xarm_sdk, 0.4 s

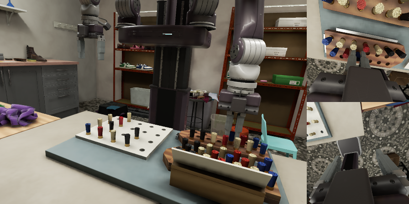R 318 -201 248, 0 0 -100, 0 -100 0, 94. L 399 380 67, 0 0 -100, 1 -100 0, 13. Base. Camera 915 362 270, -88 -39 -25, -42 91 6
right.set_servo_cartesian([317.5, -200.6, 248.5, 179.9, 0.1, 0.0])
right.set_gripper_position(850)
left.set_servo_cartesian([398.5, 380.0, 67.3, -179.9, -0.2, 0.6])
left.set_gripper_position(120)
base.move(0.0, 0.0, 0.0)

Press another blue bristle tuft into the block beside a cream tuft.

right.set_servo_cartesian([317.5, -200.6, 248.5, 180.0, 0.1, 0.0])
left.set_servo_cartesian([398.2, 379.8, 63.2, -179.9, -0.3, 0.6])
left.set_gripper_position(0)
